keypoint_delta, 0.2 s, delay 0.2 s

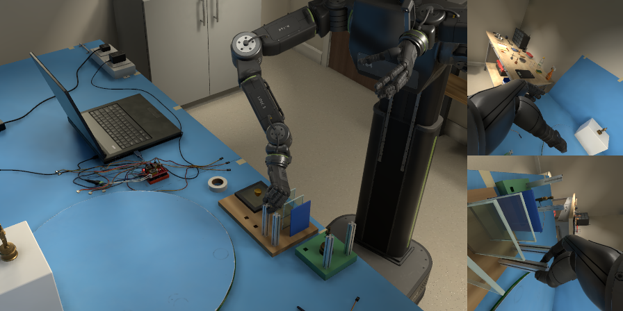R 91 1023 1142, -54 77 -35, 53 0 -85, 3, tips 13 27 104, 15 49 105, 6 36 58, -8 34 52, -17 33 47. L 294 570 1069, -92 36 -14, -19 -12 97, 81, tips 13 10 103, 18 -89 104, 3 -89 105, -11 -90 102, -24 -88 86. Base. Camera 1142, 0 59 80, 100 0 0

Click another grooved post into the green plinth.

R500490500503501496498501503t501515495i501486495m500500496r500500497l500500497 L500500500500500500500500500 B500500500
